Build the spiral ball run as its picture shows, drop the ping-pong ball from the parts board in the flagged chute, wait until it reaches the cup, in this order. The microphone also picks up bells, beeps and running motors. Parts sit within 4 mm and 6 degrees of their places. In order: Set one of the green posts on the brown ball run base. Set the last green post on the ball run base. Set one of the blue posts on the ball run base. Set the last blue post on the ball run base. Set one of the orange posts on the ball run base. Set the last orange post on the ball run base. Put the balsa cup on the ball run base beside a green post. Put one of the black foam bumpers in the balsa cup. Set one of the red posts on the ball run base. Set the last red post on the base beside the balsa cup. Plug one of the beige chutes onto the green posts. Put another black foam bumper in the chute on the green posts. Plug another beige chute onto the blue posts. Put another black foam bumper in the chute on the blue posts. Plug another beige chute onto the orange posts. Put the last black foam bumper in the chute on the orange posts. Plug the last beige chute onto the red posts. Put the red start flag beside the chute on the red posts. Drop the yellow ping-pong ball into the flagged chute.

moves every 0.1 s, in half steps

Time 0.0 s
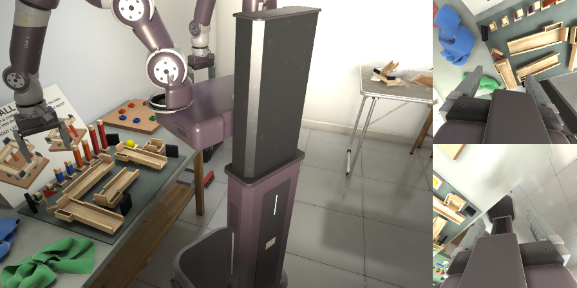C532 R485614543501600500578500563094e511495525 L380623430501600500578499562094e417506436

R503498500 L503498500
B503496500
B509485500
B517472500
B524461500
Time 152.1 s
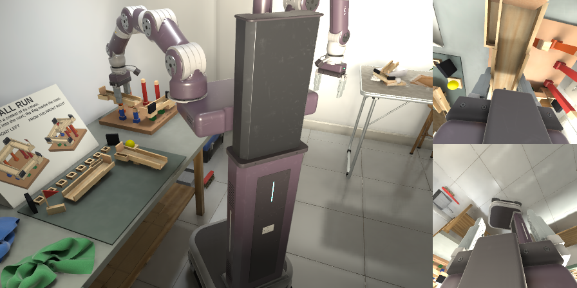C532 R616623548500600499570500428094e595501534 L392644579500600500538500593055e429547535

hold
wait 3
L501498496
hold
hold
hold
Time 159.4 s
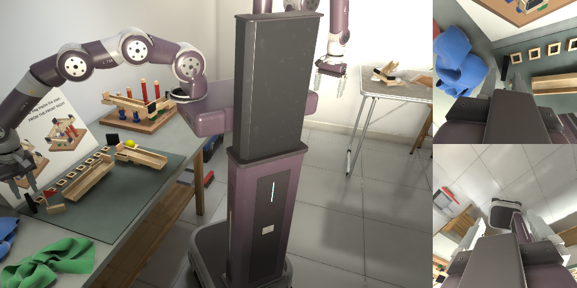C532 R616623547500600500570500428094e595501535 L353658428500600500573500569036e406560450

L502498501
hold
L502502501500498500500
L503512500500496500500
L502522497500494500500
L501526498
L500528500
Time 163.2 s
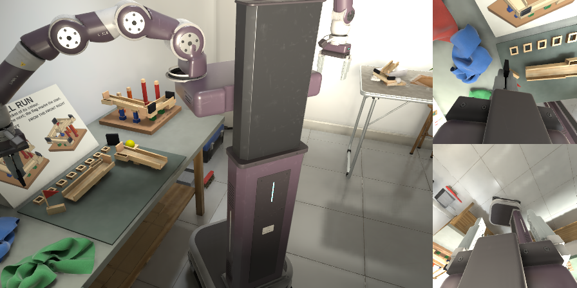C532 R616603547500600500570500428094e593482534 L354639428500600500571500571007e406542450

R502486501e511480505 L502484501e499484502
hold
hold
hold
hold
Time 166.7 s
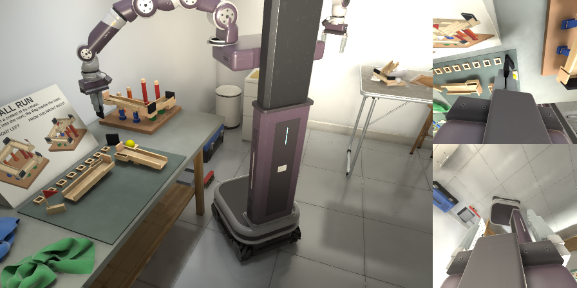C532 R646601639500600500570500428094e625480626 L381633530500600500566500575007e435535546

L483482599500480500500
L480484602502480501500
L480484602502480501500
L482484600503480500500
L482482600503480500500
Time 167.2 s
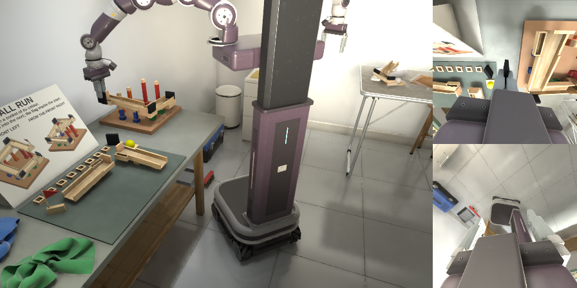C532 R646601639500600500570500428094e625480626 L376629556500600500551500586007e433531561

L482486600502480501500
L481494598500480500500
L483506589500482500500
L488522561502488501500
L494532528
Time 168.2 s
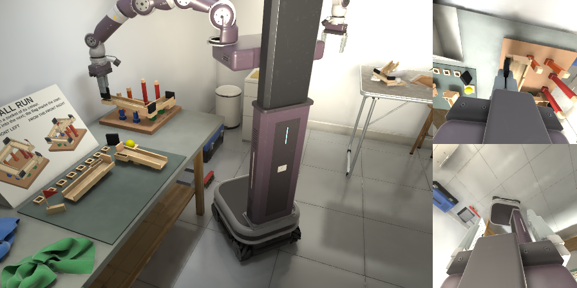C532 R646601639500600500570500428094e625480626 L372633577500600500538500592007e430537574

hold
hold
L503498500
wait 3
L502498501
L502500504501500498500
L504500505
L503500507501500498500
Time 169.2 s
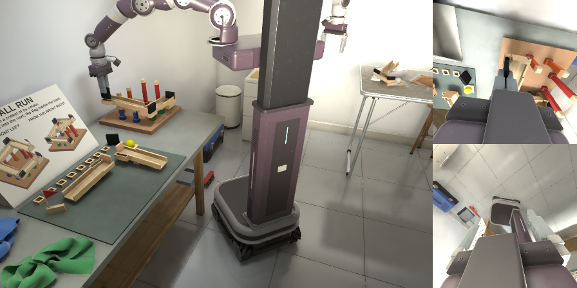C532 R646601639500600500570500428094e625480626 L372634577501600500538499592007e430538575

L502502504
L502508501
L502510501
L502510501
L502510501
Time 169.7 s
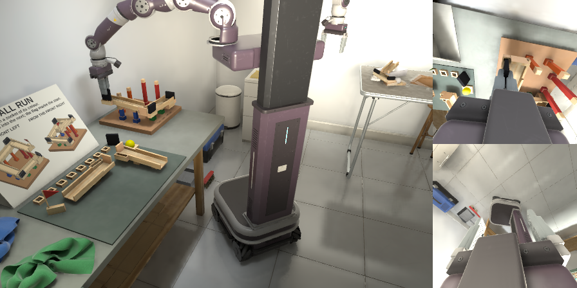C532 R646601639500600500570500428094e625480626 L372636578501600501538499592007e430540575

L503510500e496506499
Re503498502 L502510501e494504501
L502510501
L502510501
L502508501
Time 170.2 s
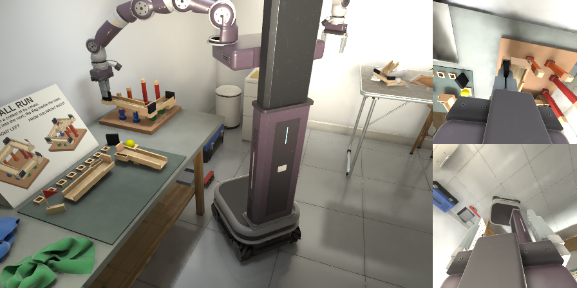C532 R646601639500600500570500428094e625479626 L372639578501600501538499592007e429542575

hold
hold
hold
L501498498500500500519
hold
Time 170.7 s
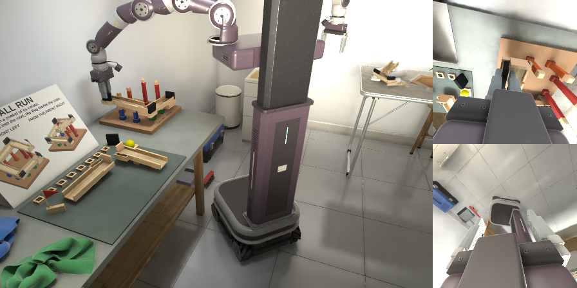C532 R646601639500600500570500428094e625479626 L372640578501600501538499592027e429542575

hold
L502496501
L502490501
L503470500
L507452493
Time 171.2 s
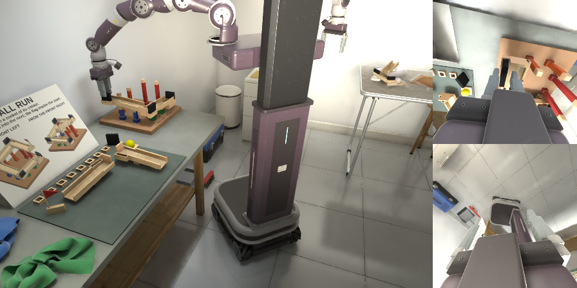C532 R646601639500600500570500428094e625479626 L372636578501600501538499592026e429540575

L520444475
L537452453
L549478432499500502500
L557504418
L559522415
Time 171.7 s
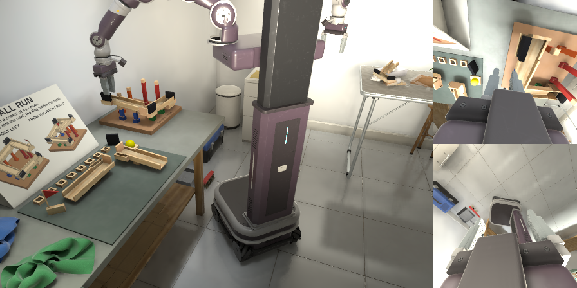C532 R646601639500600500570500428094e625479626 L383630563500600500538500592026e434525567

L559528415498500499540
L561532416498500499540
L560532417498500499540
L560532417498500499514
L558530416
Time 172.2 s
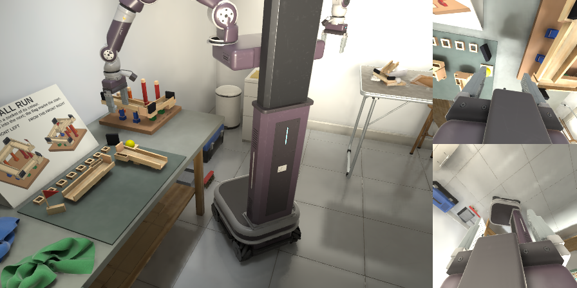C532 R646601639500600500570500428094e625479626 L398639540500600500538500592078e438525553

L558530416
L558532416
L559532419
L560532417
L558530416
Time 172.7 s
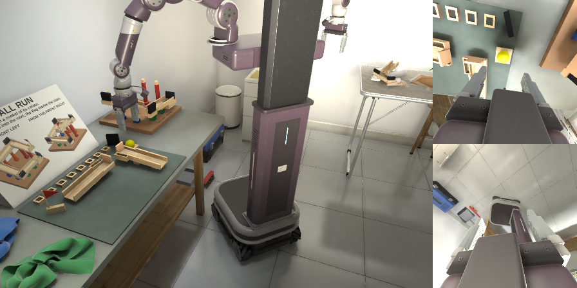C532 R646601639500600500570500428094e625479626 L413647518500600500538500592078e444529538

L560532417
L557532418
L557532418498498499500
L557530418
L552528424
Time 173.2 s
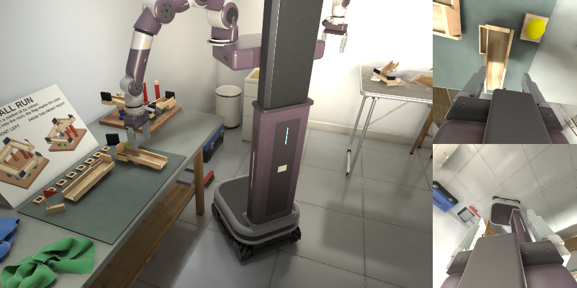C532 R646601639500600500570500428094e625479626 L428656497500600501537499593078e453537522

L541524441
L528520461
L513510482
L504502495
hold
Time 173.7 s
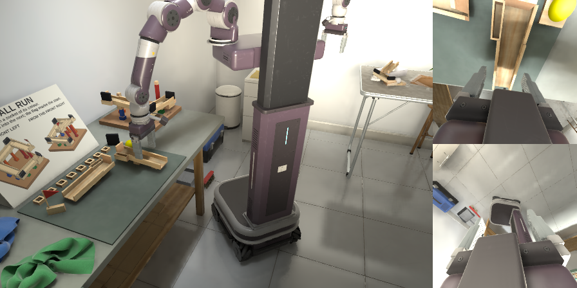C532 R646601639500600500570500428094e625479626 L433660489500600500537500593078e457542516

hold
hold
hold
L498498503
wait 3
L496508505
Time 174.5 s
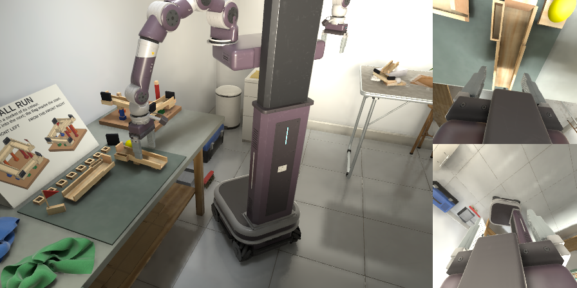C532 R646601639500600500570500428094e625479626 L433660490500600500537500593078e457542516

L493520510500498500500
L494528508
L498530503
L500530503499500502500
L500526503
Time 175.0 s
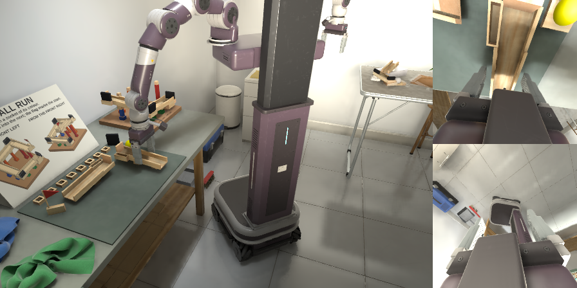C532 R646601639500600500570500428094e625479626 L432667491500600500536500593078e456549517

L502516501
hold
L499498502
L499496502500500500460
L500498503500500500460
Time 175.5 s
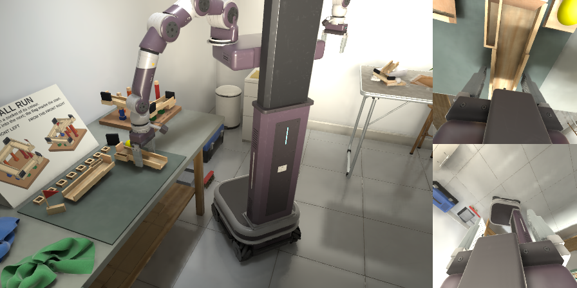C532 R646601639500600500570500428094e625479626 L432669491500600500536500593077e456551517

L502498501500500500460
L500498503500500500490
L500494503500500500490
L500476503500500500490
L498454506500502500500
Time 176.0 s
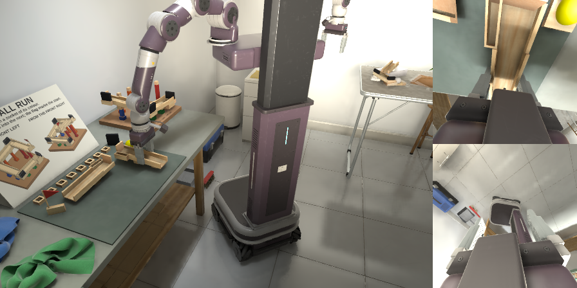C532 R646601639500600500570500428094e625479626 L432667491500600500536500593055e456549517

L492438529500510500500
L484434555500520500500
L477440580501530498500
L473450592501534498500
L471456595501536498500
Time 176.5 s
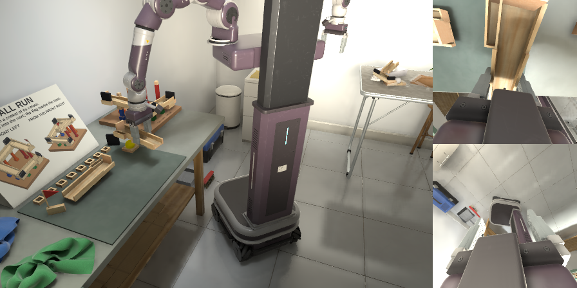C532 R646601639500600500570500428094e625479626 L428652505500600499554501584055e452532526

L471456598503536500500
L471456598503538500500
L471456598503536500500
L471458598503536500500
L471460598501536498500
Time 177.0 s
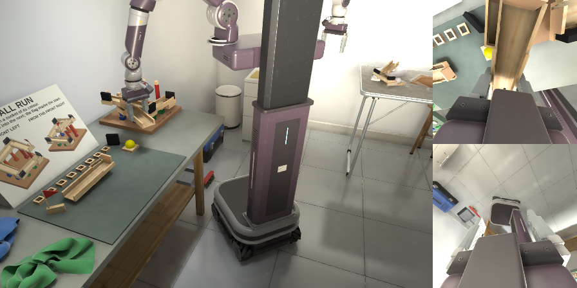C532 R646601639500600500570500428094e625479626 L420641530500600499578501562055e447519543

L472466596500538500500
L471470598502538501500
L472476596503536500500
L469478596503536500500
L469480596503536500500
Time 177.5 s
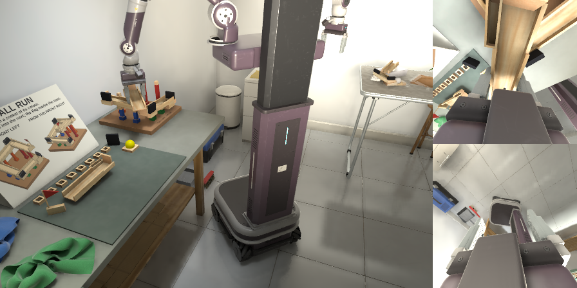C532 R646601639500600500570500428094e625479626 L413634554500600499594500533055e444513560

L469482596502536501500
L469482596502538501500
L471480595500538500500
L472480596501536498500
L469482596503536500500
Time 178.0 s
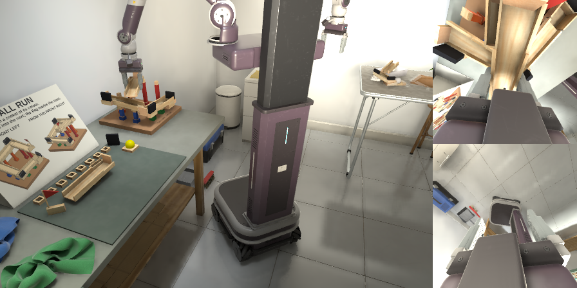C532 R646601639500600500570500428094e625479626 L405629579500600499600500501055e443512576

L469484596502536501500
L471486595502536501500
L473490594502536501500
L473496589502534501500
L479512566502526501500
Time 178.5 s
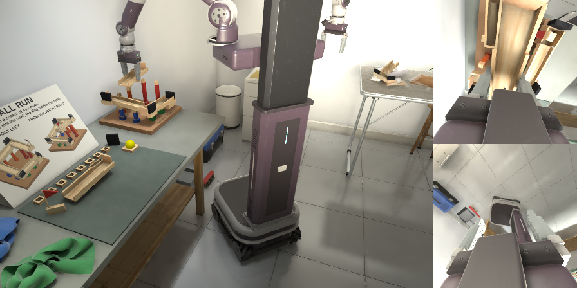C532 R646601639500600499570500428094e625479626 L398626603500600499595500469055e442515590

L488526541501516498500
L494520518
L499508504502502501500
L500498500
hold
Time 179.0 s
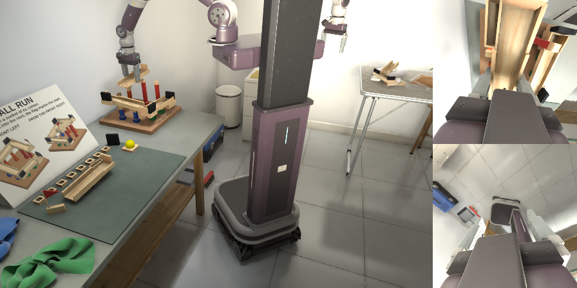C532 R646601639500600499570500428094e625479626 L396630608500600500593500462055e440520593

hold
hold
L501500498
hold
hold
L501498498
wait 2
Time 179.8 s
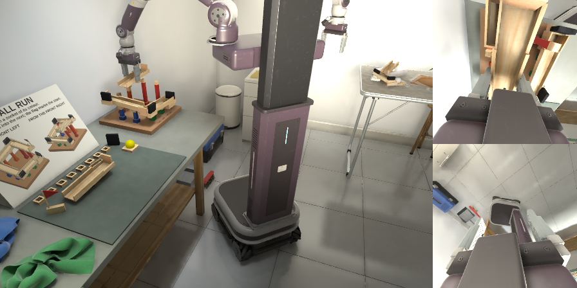C532 R646601639500600499570500428094e625479626 L396630608500600500593500462055e440520593

L482498501
L462498502
L447498501
L444500502500500500500
L460510501
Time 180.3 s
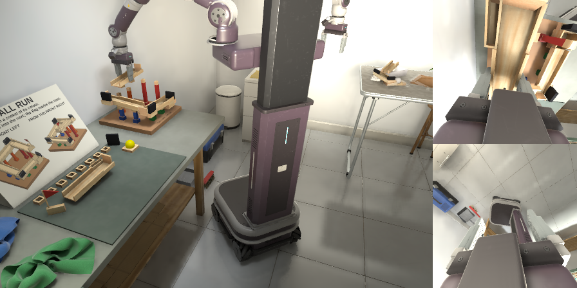C532 R646601639500600499570500428094e625479626 L387630609501600500593499462055e436526593

L478520499
L493526500
L498524499
L501516498
hold
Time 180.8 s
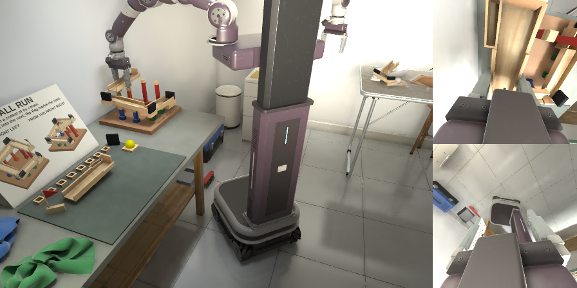C532 R646601639500600499570500428094e625479626 L384636609500600500593500462055e434533593

hold
hold
hold
hold
L503498500
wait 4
L502500501
L502502501
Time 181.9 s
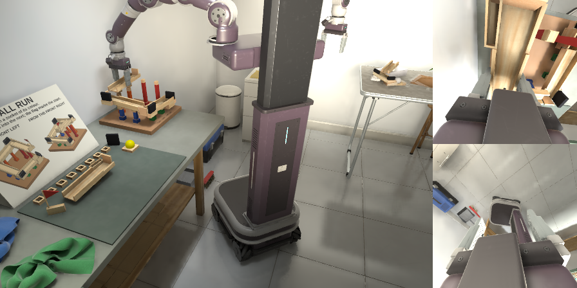C532 R646601639500600499570500428094e625479626 L384636609500600500593500462055e434533593

L501506498
L501510498
L503512500
L503510500
L503508500
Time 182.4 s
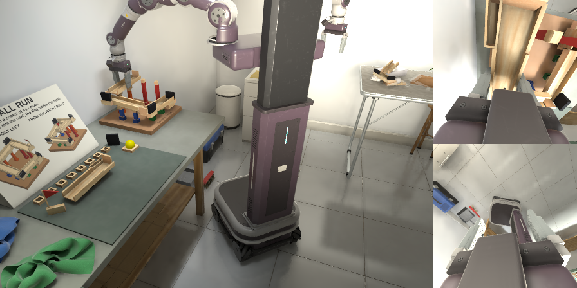C532 R646601639500600499570500428094e625479626 L384639609500600500593500462055e434535593

L501508498
L501506498
hold
hold
L503498500500500500515
hold
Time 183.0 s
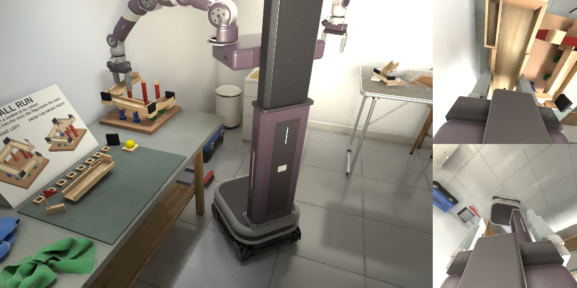C532 R646601639500600499570500428094e625479626 L384640609500600500593500462059e434536593

hold
hold
L501494498
L501476498
L501454496500496500500
